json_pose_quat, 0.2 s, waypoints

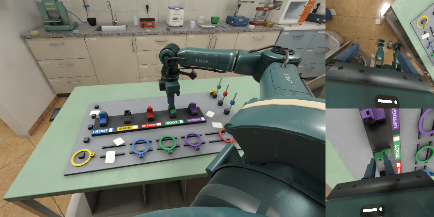R 427 -418 83, -2 -4 -100, -83 56 0, 23. L 363 206 285, 0 0 -100, 0 -100 0, 110. Base. Head -43 40. Camera 91 -58 464, 56 -52 -64, -68 -73 0
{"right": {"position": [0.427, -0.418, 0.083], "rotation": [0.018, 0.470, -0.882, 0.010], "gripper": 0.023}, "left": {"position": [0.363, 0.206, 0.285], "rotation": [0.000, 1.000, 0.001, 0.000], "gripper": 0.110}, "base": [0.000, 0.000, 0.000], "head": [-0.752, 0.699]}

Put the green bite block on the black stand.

{"right": {"position": [0.428, -0.416, 0.081], "rotation": [0.014, 0.470, -0.882, 0.009], "gripper": 0.001}, "left": {"position": [0.362, 0.206, 0.285]}, "head": [-0.749, 0.698]}
